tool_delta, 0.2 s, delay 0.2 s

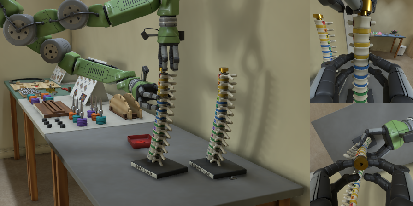R 43 173 1465, 0 100 0, -11 0 99, 24, tips 18 -20 131, 18 20 131, -18 12 129, -18 -12 129. L 20 272 1471, 53 17 -83, -84 0 -54, 29, tips 19 22 146, 18 -23 146, -18 -24 146, -18 23 146. Base. Camera 520, 0 19 98, 100 1 0

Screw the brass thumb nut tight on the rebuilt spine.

R507486500500500607486t500502499i500493497m500500500r500499500 L500500500500500500485t500486495i499522491m499522492r499479492 B500500500
